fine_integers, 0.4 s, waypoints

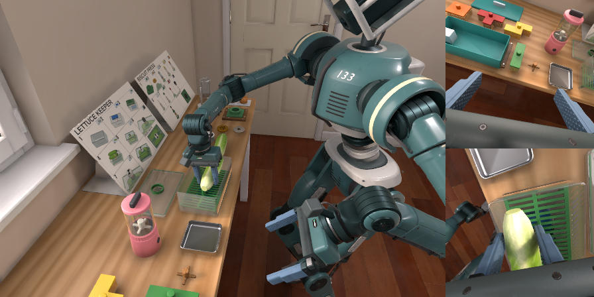R 493 -22 116, -11 6 -99, 87 -47 -13, 45. L 435 377 252, 72 -27 -64, -33 -94 2, 110. Base. Camera 616 717 761, -19 -80 -57, -97 24 -2
49263,-2157,11620,-26009,-15497,1018,4511,43546,37706,25199,26663,-4454,12497,11000,0,0,0

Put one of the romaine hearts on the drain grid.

49037,-2006,8697,-26029,-15500,1043,4178,43542,37711,25202,26662,-4454,12500,11000,-20,-12,0
